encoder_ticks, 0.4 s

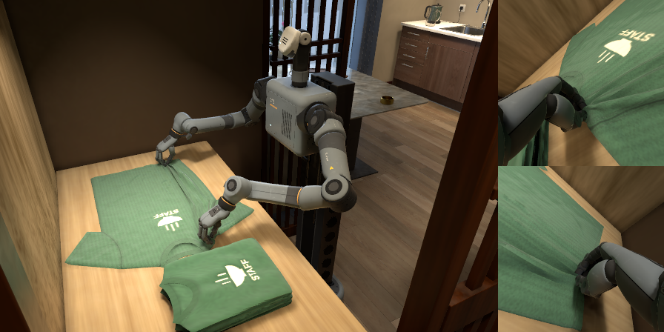R joints -9 44 1 113 36 -62 15, 508 -420 17, 0 0 -100, 100 -2 0, 0, tips 18 46 119, 25 60 124, 6 62 123, -14 58 121. L joints 30 66 -62 123 19 -62 76, 518 181 17, 0 -1 -100, -100 2 0, 0, tips 18 -44 120, 25 -60 124, 6 -61 124, -14 -58 121. Torso joints 730. Base. Camera 870 1205 935, -38 -77 -50, -89 45 -1
1944,2549,2064,3329,2452,1338,2214,0,18,46,119,25,60,124,6,62,123,-14,58,121,2386,2798,1341,3445,2263,1346,2912,0,18,-44,120,25,-60,124,6,-61,124,-14,-58,121,730,0,0,2048

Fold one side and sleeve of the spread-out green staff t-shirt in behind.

1951,2549,2060,3321,2452,1338,2214,0,21,67,109,24,42,117,6,51,120,-13,56,121,2390,2792,1340,3435,2266,1348,2908,0,21,-66,109,24,-43,117,6,-53,120,-14,-57,121,730,0,0,2048
